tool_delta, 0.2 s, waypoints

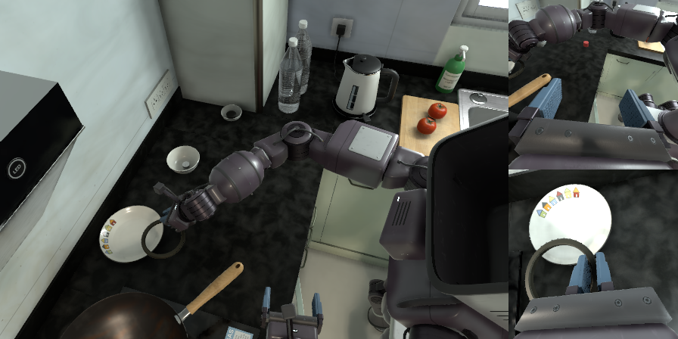R -285 962 550, -69 70 18, 24 0 97, 13. L 62 787 246, 8 30 95, 99 7 -10, 94. Camera 1050, -2 80 61, 100 2 0

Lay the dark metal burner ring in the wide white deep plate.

R535504535492501508487 L500500500500500500500
